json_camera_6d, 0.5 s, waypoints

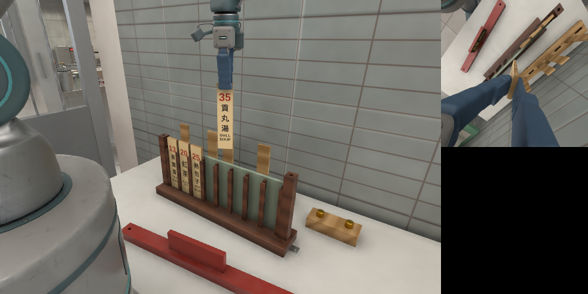R 15 -160 687, 1 91 41, 14 -41 90, 8. Base. Camera 534, 0 -92 -40
{"arm": {"position": [0.015, -0.160, 0.687], "rotation": [-0.990, -0.045, 0.132, 0.139, -0.407, 0.903], "gripper": 0.008}, "base": [0.000, 0.000, 0.000]}

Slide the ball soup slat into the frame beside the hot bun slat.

{"arm": {"position": [-0.030, -0.149, 0.694], "rotation": [-0.808, -0.230, 0.542, 0.589, -0.335, 0.736], "gripper": 0.000}, "base": [0.000, 0.000, 0.000]}
